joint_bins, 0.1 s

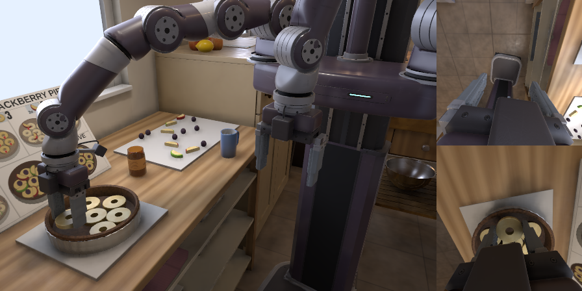R joints 21 89 -5 47 3 44 -33, 591 -387 76, 9 1 -100, 17 -99 1, 54. L joints -33 21 35 101 0 22 33, 350 2 213, 0 0 -100, 0 -100 0, 94. Torso joints 846. Base. Camera 849 201 502, -74 -53 -42, -59 81 0

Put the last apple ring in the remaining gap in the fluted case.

128 127 129 130 128 127 128 137 128 128 128 128 128 128 128 255 128 128 128 128
